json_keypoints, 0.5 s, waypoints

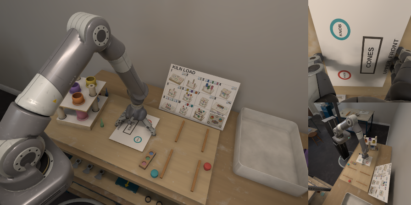R 583 46 843, -1 1 -100, -33 94 1, 152, tips 0 -111 163, 30 107 167, 0 107 168, -30 107 167. Base. Camera 56 -460 1711, 59 44 -67, 66 -75 8
{"arm": {"points": [583.3, 44.8, 963.1, 611.1, -35.0, 841.9, 553.9, 127.6, 844.4], "thumb": [0.0, -111.3, 163.0], "index": [30.3, 106.8, 167.2], "middle": [0.0, 106.8, 167.6], "ring": [-30.3, 106.7, 167.5]}, "base": [0.0, 0.0, 0.000]}

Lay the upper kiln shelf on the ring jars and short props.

{"arm": {"points": [583.0, 44.3, 976.1, 610.8, -35.0, 854.5, 553.7, 127.5, 857.6], "thumb": [0.0, -92.8, 172.7], "index": [30.3, 96.4, 172.3], "middle": [0.0, 95.7, 173.3], "ring": [-30.3, 96.0, 172.7]}, "base": [-0.1, 0.0, 0.000]}
